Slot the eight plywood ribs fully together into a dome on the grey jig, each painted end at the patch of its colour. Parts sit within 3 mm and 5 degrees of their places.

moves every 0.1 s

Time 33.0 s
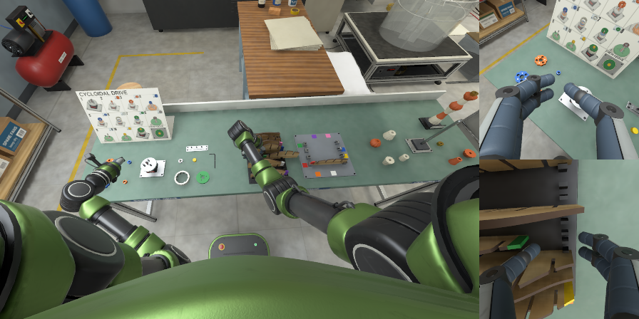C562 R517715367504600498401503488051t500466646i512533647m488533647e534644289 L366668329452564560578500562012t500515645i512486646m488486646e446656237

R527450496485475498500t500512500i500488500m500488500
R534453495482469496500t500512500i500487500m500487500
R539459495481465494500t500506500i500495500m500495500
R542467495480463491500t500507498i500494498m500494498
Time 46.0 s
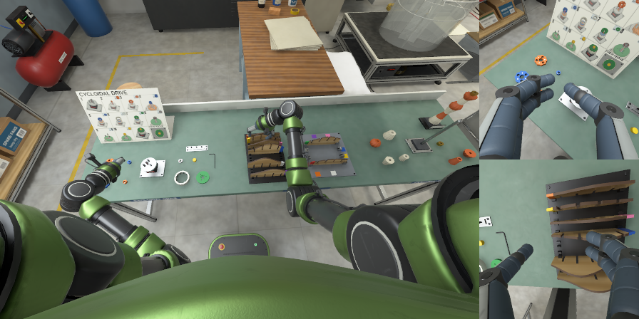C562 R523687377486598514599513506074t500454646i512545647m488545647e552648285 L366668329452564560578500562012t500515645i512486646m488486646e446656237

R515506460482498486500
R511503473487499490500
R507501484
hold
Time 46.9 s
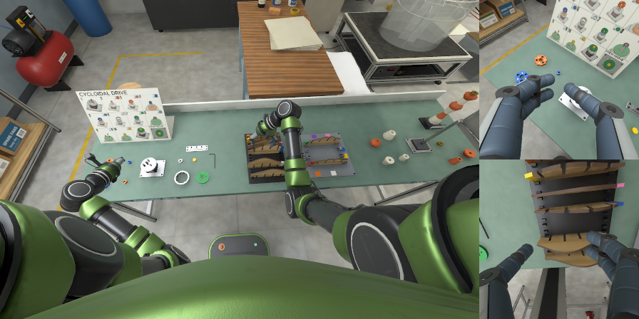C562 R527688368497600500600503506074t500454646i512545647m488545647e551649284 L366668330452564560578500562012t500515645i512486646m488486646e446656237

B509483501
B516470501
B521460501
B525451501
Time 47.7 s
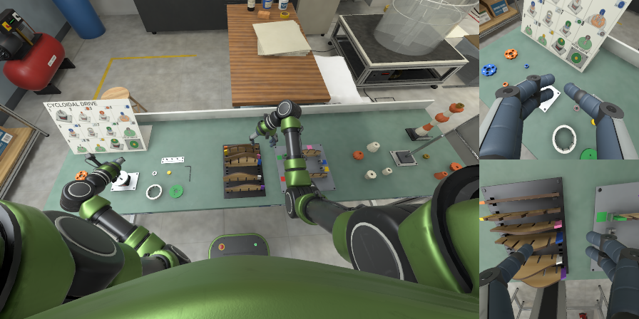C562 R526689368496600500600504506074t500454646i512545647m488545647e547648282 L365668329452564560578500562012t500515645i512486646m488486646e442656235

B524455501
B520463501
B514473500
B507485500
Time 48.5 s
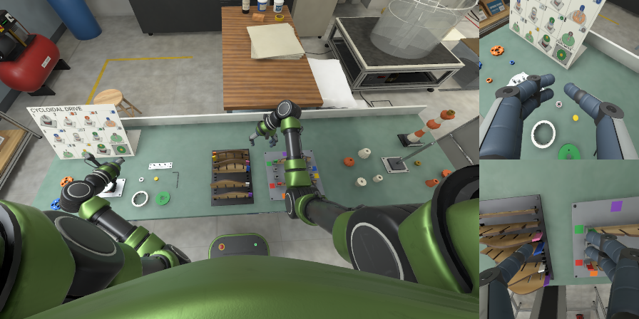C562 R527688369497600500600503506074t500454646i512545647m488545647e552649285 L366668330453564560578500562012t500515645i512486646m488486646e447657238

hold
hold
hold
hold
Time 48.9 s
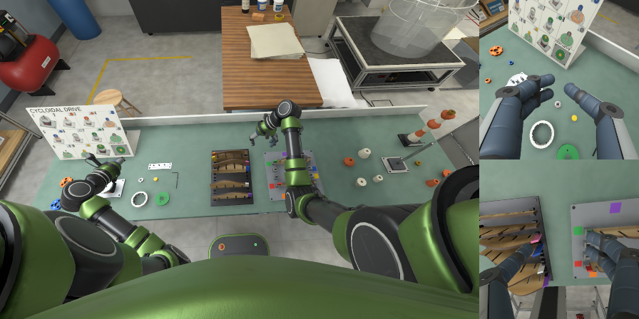C562 R526689368496600500600504506074t500454646i512545647m488545647e550648284 L366668329452564560578500562012t500515645i512486646m488486646e445656237

hold
hold
hold
hold
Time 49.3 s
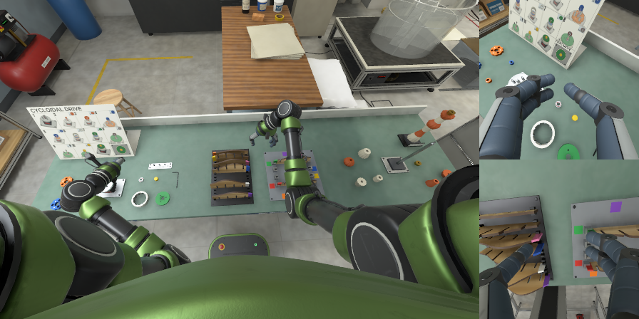C562 R527688369497600500600503506074t500454646i512545647m488545647e551649285 L366668330452564560578500562012t500515645i512486646m488486646e447656238

hold
hold
R501502499t500508500i500491500m500492500
R500505498t500512500i500488500m500488500
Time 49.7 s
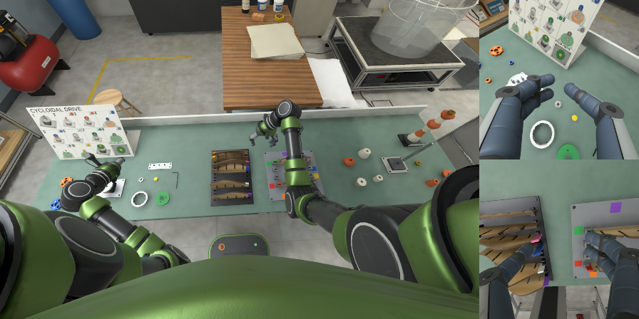C562 R527689368497600500600503506067t500458646i512541647m488542647e551649284 L366668329452564560578500562012t500515645i512486646m488486646e446656237

R499510498500500501500t500512500i500488500m500488500
R498515498t500503500i500498500m500498500
R498519499500500502500t500507498i500494499m500494499
R498524499500500502500t500504500i500497500m500496500
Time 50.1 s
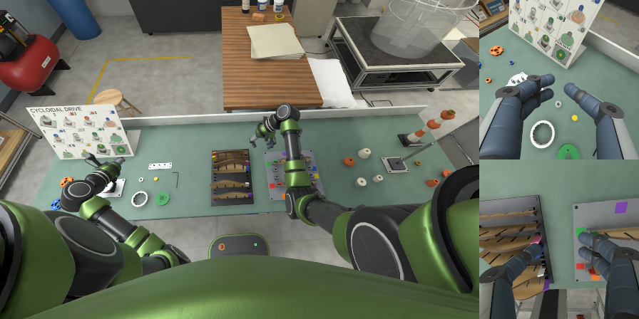C562 R526693368495600500600505506049t500467645i512533646m488533647e551649284 L366668330452564560578500562012t500515645i512486646m488486646e446656237

R498528499500500503500t500507499i500495499m500495499
R497532499500500503500t500515497i500488498m500488498
R497534499500500503500t500503500i500498500m500497500
R497535499500500503500t500496501m500501501
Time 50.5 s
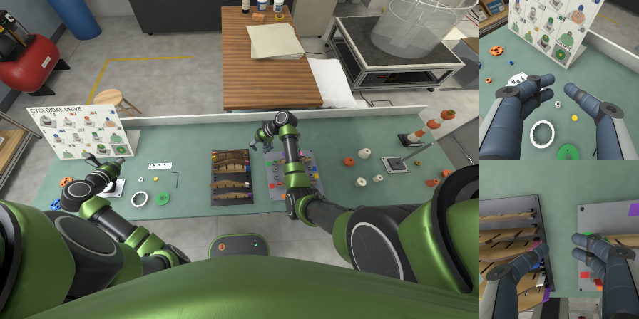C562 R525703368492600499600508506032t500477644i512526645m488526646e551649283 L366668330452564560578500562012t500515645i512486646m488486646e446656237

R497533499500500503500t500492502m500504501
R498531499500500503500i500502501
R499527499
R500524498
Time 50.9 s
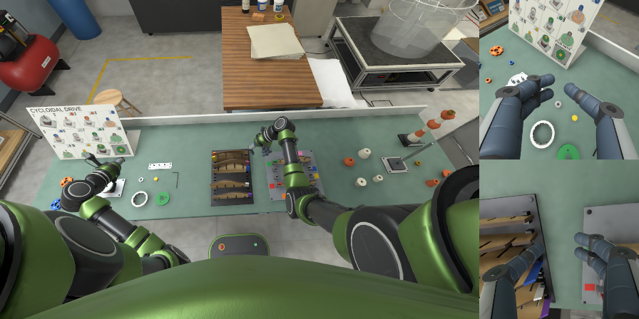C562 R524712368490599499599510506042t500470646i512529647m488529647e551649284 L366668330452564560578500562012t500515645i512486646m488486646e446656237

R500520498
R500518498
R500515499
R500513499
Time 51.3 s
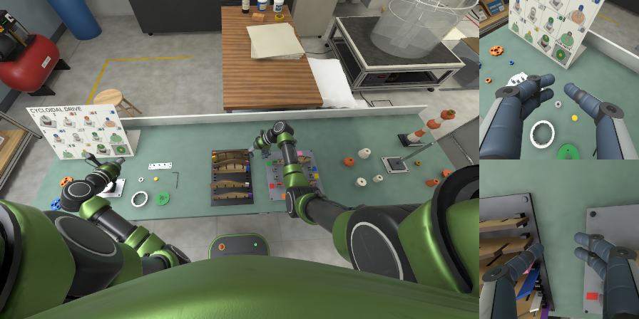C562 R524719368489599499599511506042t500470646i512529647m488529647e551648285 L366668330452564560578500562012t500515645i512486646m488486646e446656237

R501511499
R500509499
R497506499
R492502499
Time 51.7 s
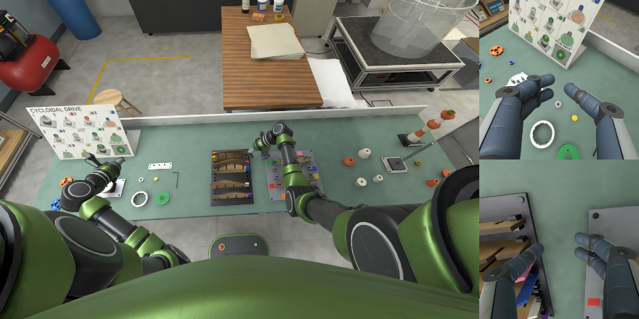C562 R523722368489599499599511506042t500470646i512529647m488529647e551648285 L366668329452564560578500562012t500515645i512486646m488486646e446656237

R487500498
R483499498
R479499498
R478499498
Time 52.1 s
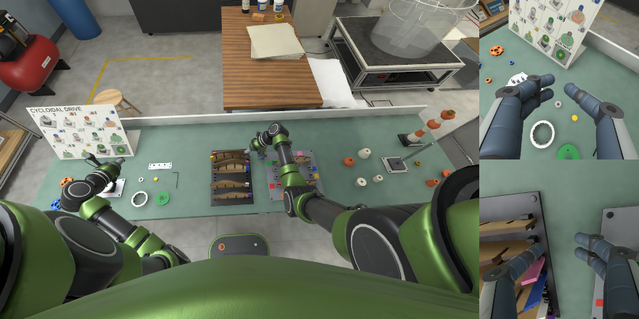C562 R518722368490599499599510506042t500470646i512529647m488529647e550648286 L366668330452564560578500562012t500515645i512486646m488486646e446656237

R477499498
R476499498
R476499498
R476499497
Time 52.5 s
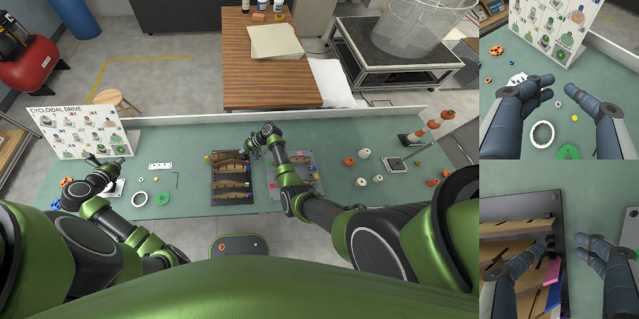C562 R511722368490599499599510506042t500470646i512529647m488529647e547648286 L366668330452564560578500562012t500515645i512486646m488486646e446656237

R477500497
R477500497
R480499498
R483499498
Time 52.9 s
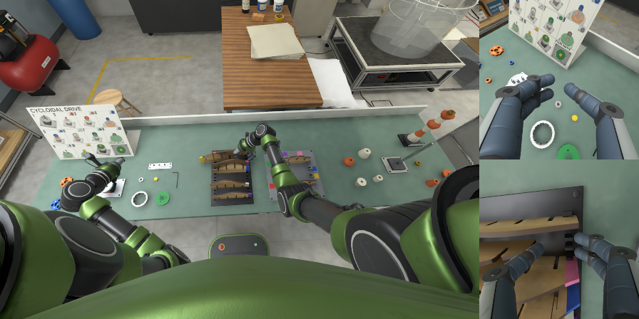C562 R504722367490599499599510506042t500470646i512529647m488529647e545647286 L366668330452564560578500562012t500515645i512486646m488486646e446656237

hold
hold
R501500499
R504500499
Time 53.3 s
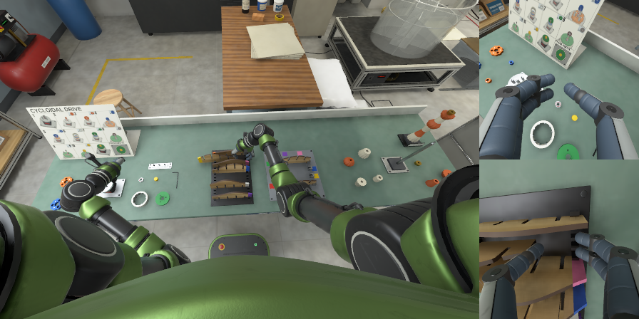C562 R502722367490599499599510506043t500470646i512530647m488530647e544647287 L366668330452564560578500562012t500515645i512486646m488486646e446656237

R505500499m500498500
hold
hold
hold
hold
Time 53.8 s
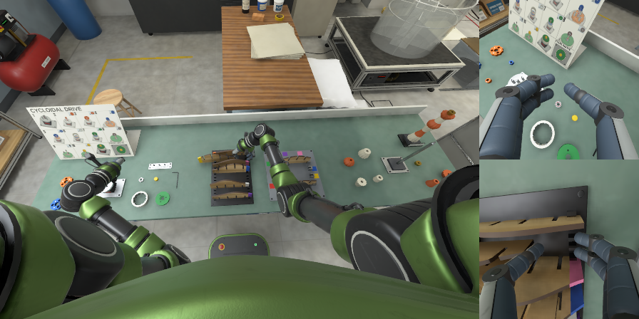C562 R503722367489599499599511506042t500470646i512529647m488528647e545647286 L366668330452564560578500562012t500515645i512486646m488486646e446656237

R500491499t500509500i500491500m500492500
R499482499502498500500t500512500i500488500m500488500
R495472501505492500500t500512500i500487500m500488500
R490466502508484500500t500504499i500496499m500497499
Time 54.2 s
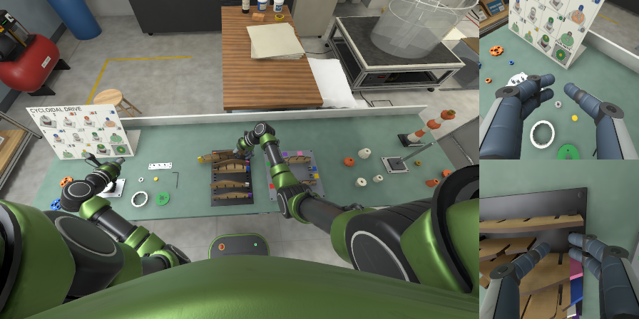C562 R503718367489599500599510508022t500480646i512519647m488519647e545648285 L366668329452564560578500562012t500515645i512486646m488486646e446656237

R482465505513475500500t500511496i500491497m500491497
R476467507516467501500t500504499i500497499m500497499
R470471507519462503500t500511496i500491497m500491497
R465474507519460505500t500515493i500487495m500488495
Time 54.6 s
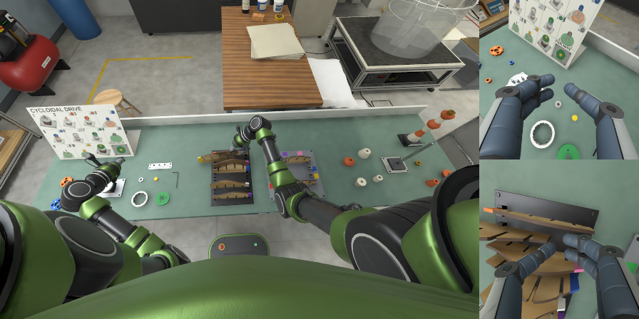C562 R496708370487598512592507539008t500488643i512513645m488513645e542647286 L366668330452564560578500562012t500515645i512486646m488486646e446656237

R462478504519459508500t500498501i500501501m500501501
R459481503519458510500t500501501i500499501m500499501
R458486499518458512500t500489506i500508504m500508504
R457491496516458514500
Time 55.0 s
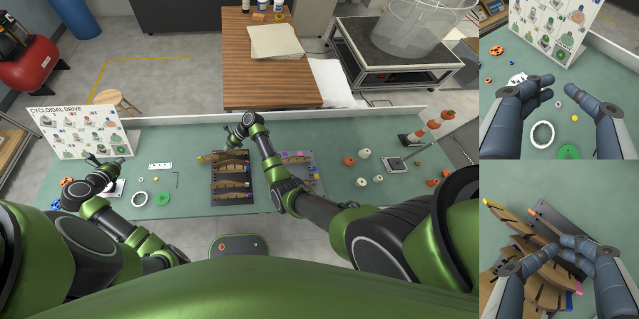C562 R484702371470593522565503576002t500491643i512510645m488510645e539645290 L366668330452564560578500562012t500515645i512486646m488486646e446656237

R457495492514458515500
R458498489512459517500
R461501487510461517500
R467502486508465516500t500499500
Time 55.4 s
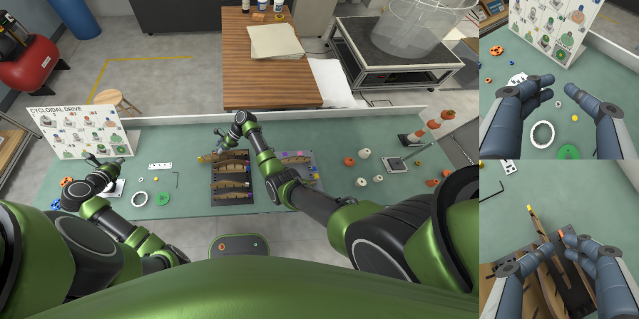C562 R470701369447583516527498596012t500485646i512514647m488515646e534640297 L366668329452564560578500562012t500515645i512486646m488486646e446656237

R475502487506472513500
R482501488504479510500
R490500491502487507500
hold
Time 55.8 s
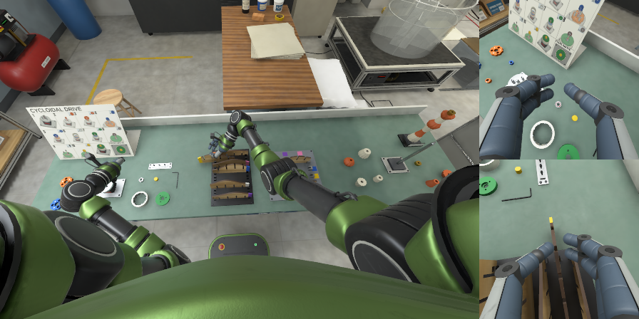C562 R462701365434575505501495600013t500484646i512514647m488515646e531635302 L366668329452564560578500562012t500515645i512486646m488486646e447656237

R499499497
hold
hold
hold
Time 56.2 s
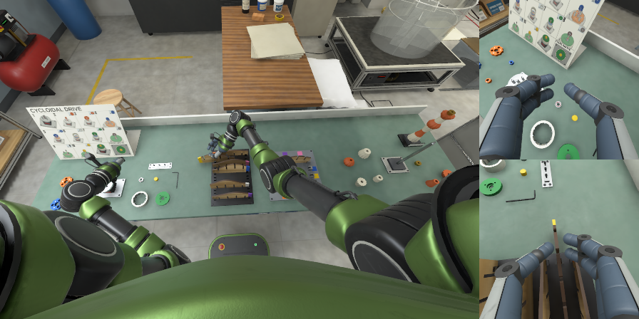C562 R462701365433574503499495600013t500484646i512514647m488515646e530634303 L366668329452564560578500562012t500515645i512486646m488486646e446656237

R503506498500499500500
R504513498
R504519498
R503521499500499500500t500505500i500496500m500496500
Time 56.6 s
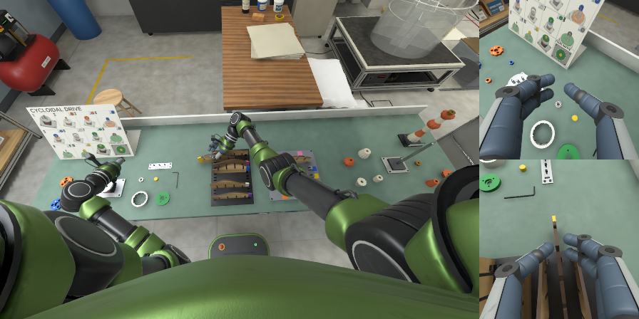C562 R462705364433574503498495600013t500484646i512514647m488515646e530632305 L366668329452564560578500562012t500515645i512486646m488486646e446656237

R502520498t500506500i500495500
R501515499t500506500i500495500m500495500
R501510498t500506500i500495500m500495500
Rt500501500i500499500m500495500
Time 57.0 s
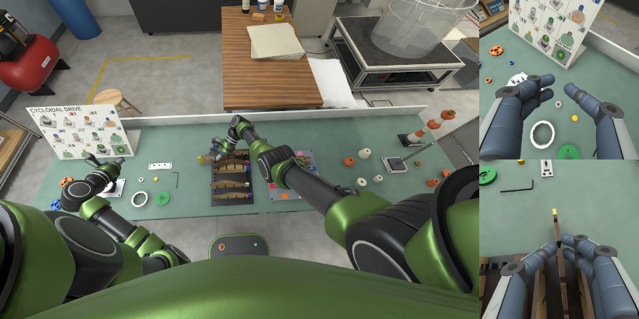C562 R462710364433574502497495600003t500490646i512510647m488510647e528628309 L366668329452564560578500562012t500515645i512486646m488486646e446656237

Rt500502499i500498499m500499500
Rt500510495i500492496m500494497
Rt500519490i500485494m500488494
Rt500525486i500481491m500482491
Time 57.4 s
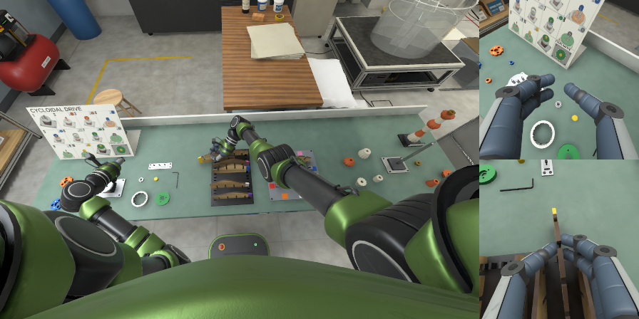C562 R462711364433574502497495600000t500492645i512509646m488509646e528627310 L366668329452564560578500562012t500515645i512486646m488486646e446656237

Rt500523487
Rm500482491
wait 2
R502498498
hold
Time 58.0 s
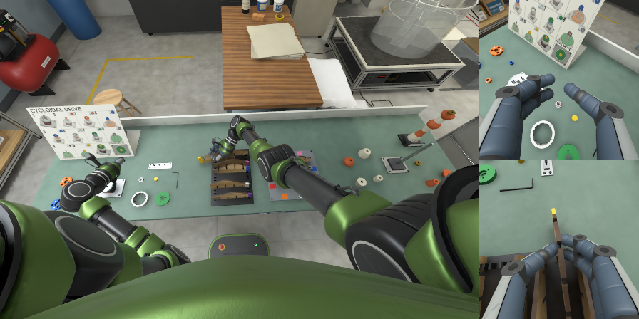C562 R462711364433574502497495600000t500492645i512509646m488509646e528627310 L366668329452564560578500562012t500515645i512486646m488486646e446656237

R502498498
R502498498
hold
hold
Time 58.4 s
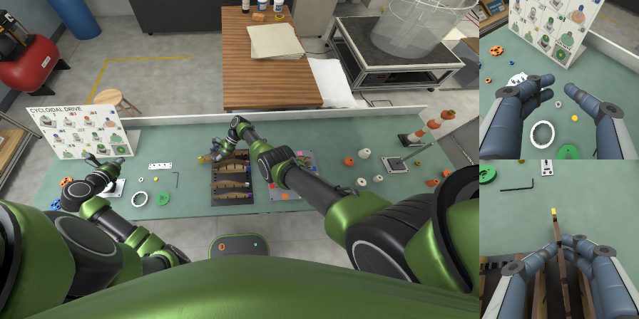C562 R463711364433574502497495600000t500492645i512509646m488509646e528628309 L366668329452564560578500562012t500515645i512486646m488486646e446656237

hold
R501494499
R501488499
R501480498
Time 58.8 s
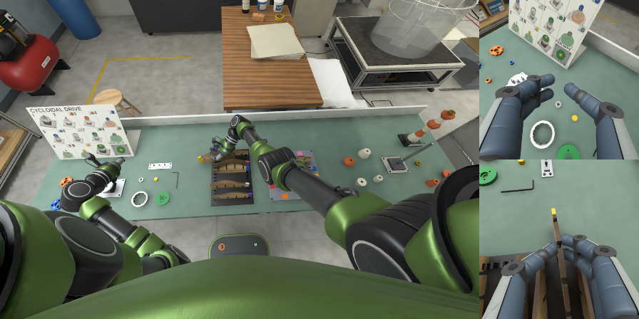C562 R463709364433574502497495600000t500492645i512509646m488509646e529629308 L366668329452564560578500562012t500515645i512486646m488486646e447656237

R501473498
R499464502503500501500
R497457507506501503500
R493453517512504507500
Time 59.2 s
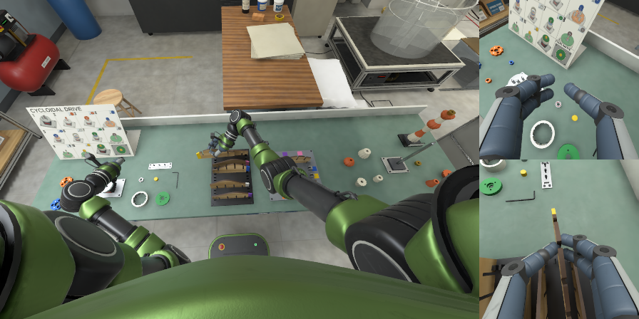C562 R462698366432573505498491600000t500492645i512509646m488509646e531634303 L366668329452564560578500562012t500515645i512486646m488486646e446656237

R488451527516508512500
R485450536519514517500
R485450542520519521500
R489451545520524524500
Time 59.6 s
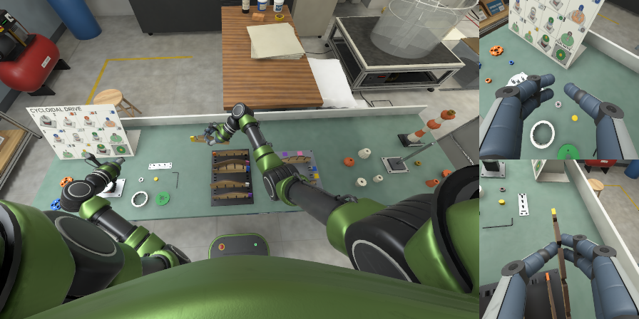C562 R457683378423557528516474595000t500492645i512509646m488509646e533638298 L366668329452564560578500562012t500515645i512486646m488486646e446656237

R496451546518528526500
R505451545517530527500
R514451544515532527500
R523452542513533526500
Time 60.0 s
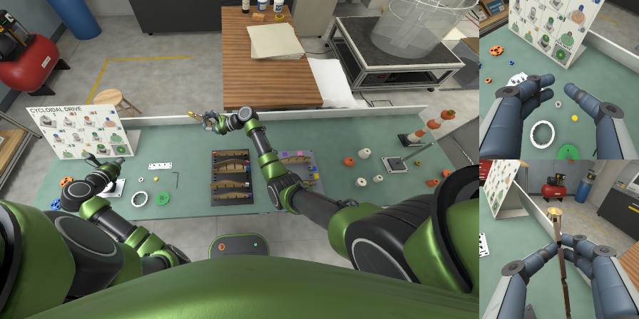C562 R457668393425528560552467579000t500492645i512509646m488509646e537643292 L366668329452564560578500562012t500515645i512486646m488486646e446656237

R532452539511533526500
R541455535510533525500t500521488m500481490
R549457531508533525500
R556462527506534524500
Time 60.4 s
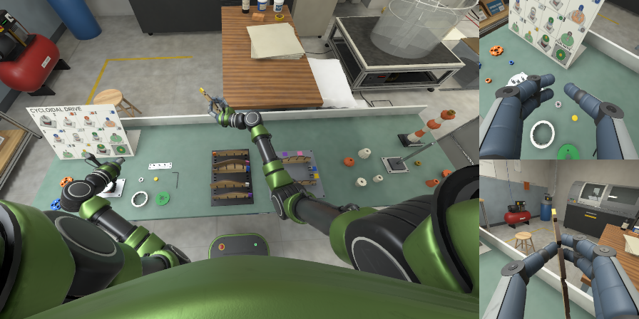C562 R470653405447504585582479553000t500492645i512509646m488509646e540647285 L366668329452564560578500562012t500515645i512486646m488486646e446656237

R562466523505534524500
R568472517503534523500
R573478512502534522500
R576485507500534521500
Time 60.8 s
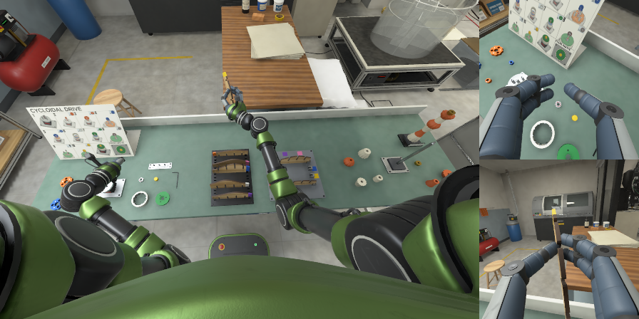C562 R491644411481493598598500519000t500492645i512509646m488509646e544651278 L366668329452564560578500562012t500515645i512486646m488486646e446656237

R578491502498534521500
R580498496496533520500
R580504491495532520500
R579511485494532519500
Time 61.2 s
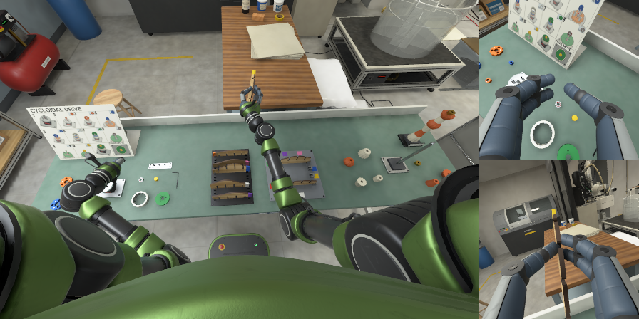C562 R516644411516496599596521485000t500492645i512509646m488509646e547653270 L366668330452564560578500562012t500515645i512486646m488486646e446656237

R577516480492532518500
R574522475491531517500
R569525471490529517500
R564529467489528516500
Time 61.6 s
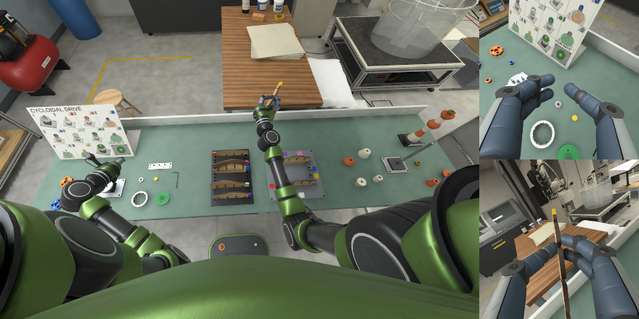C562 R537650405543509590583534456000t500492645i512509646m488509646e549655263 L366668330452564560578500562012t500515645i512486646m488486646e446656238

R560532463488527515500t500521489i500481491
R556535459486526515500
R552537456485525514500
R547539452485524514500
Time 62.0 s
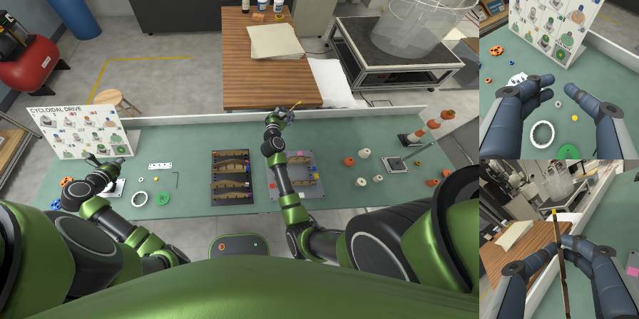C562 R557663391564532570559538428000t500492645i512509646m488509646e551656256 L366668330452564560578500562012t500515645i512486646m488486646e446656238

R543541449484524513500
R538542445483524513500
R534541442482523513500
R529541439481522513500
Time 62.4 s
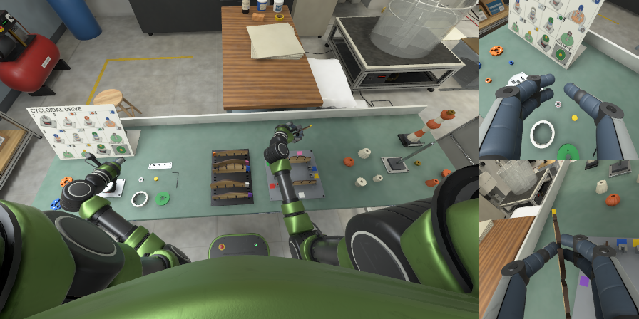C562 R569676374573552545534530411000t500492645i512509646m488509646e552657250 L366668330452564560578500562012t500515645i512486646m488486646e446656238

R525540437481521512500
R520539435480520512500
R516539435480519511500
R512538441481516509500
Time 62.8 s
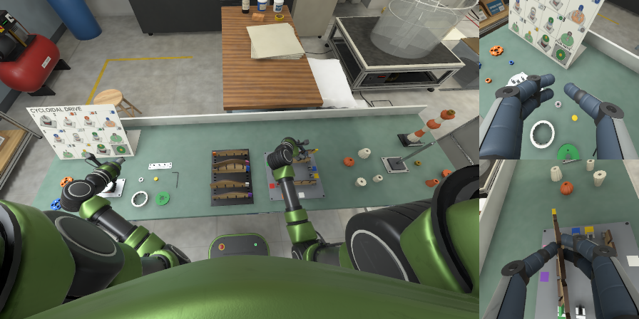C562 R575689354572567517511513401000t500492645i512509646m488509646e554657243 L366668330452564560578500562012t500515645i512486646m488486646e446657238

R508537449482513506500
R506532462485509504500
R504526473488506502500
R502517484
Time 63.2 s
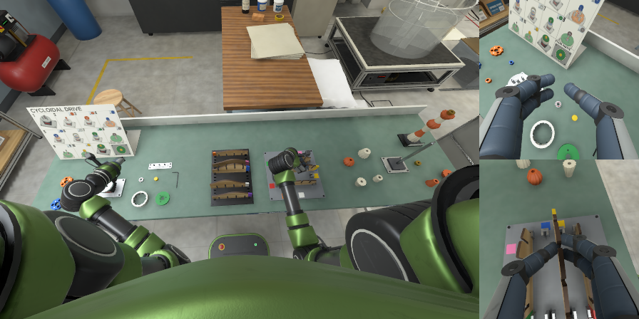C562 R577699342570572499501497400000t500492645i512509646m488509646e554656240 L366668330452564560578500562012t500515645i512486646m488486646e446657238

hold
hold
hold
hold
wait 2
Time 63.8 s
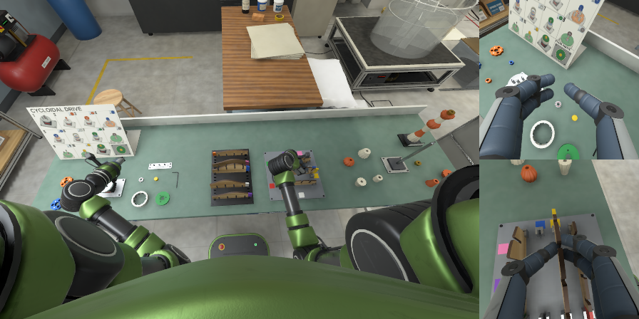C562 R577701341570572497501495400000t500492645i512509646m488509646e554656240 L366668330452564560578500562012t500515645i512486646m488486646e446657238

hold
R500500501
hold
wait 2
R500500499
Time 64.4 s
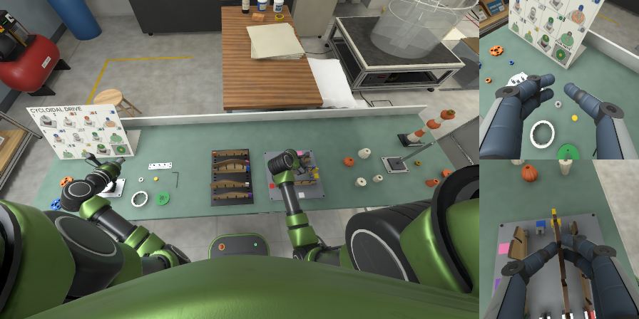C562 R577701341570572497501495400000t500492645i512509646m488509646e554656240 L366668330452564560578500562012t500515645i512486646m488486646e446657238

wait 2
R499502499499500499500
R498504499498501498500
R497506499498501497500
R497507499498502497500
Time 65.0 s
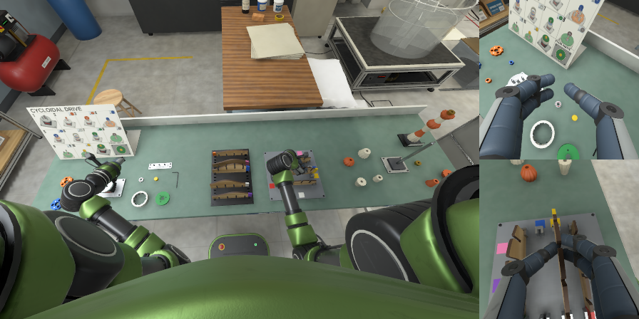C562 R576702341571571496500494400000t500492645i512509646m488509646e554656241 L366668330452564560578500562012t500515645i512486646m488486646e446657238

R498508499
R499509499
R498508499
R498507499t500520490i500480490m500481490
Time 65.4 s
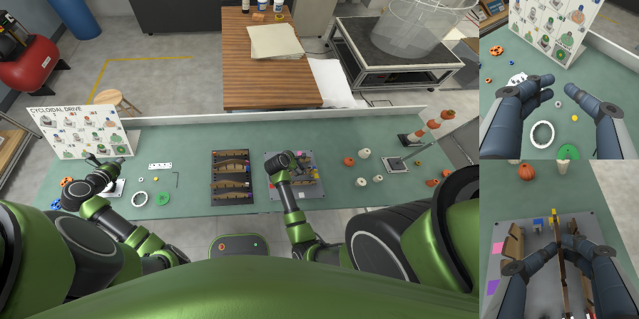C562 R576705341572569494499493400000t500492645i512509646m488509646e554656243 L366668330452564560578500562012t500515645i512486646m488486646e446656238

R498505499
R499506499500500501500
R501507499500500502500
R503508499500500503500
